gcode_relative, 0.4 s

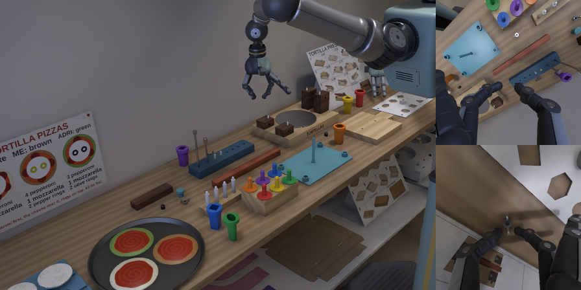R 538 -541 23, -5 6 -100, -69 72 8, 20, tips 0 -20 145, 23 101 131, 0 18 147, -23 102 130. L 477 350 309, 1 0 -100, 64 77 0, 20, tips 0 20 145, 23 -103 129, 0 -18 147, -23 -100 131. Base. Camera -627 1466 949, 68 -56 -47, -66 -74 -8

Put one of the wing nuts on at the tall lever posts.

T1 G91 G1 X0.0 Y0.0 Z0.0 A0.0 B0.0 C0.0 S4.7
T1 M100 (thumb) 0.0 7.0 0.0
T1 M100 (middle) 0.0 -6.5 0.1
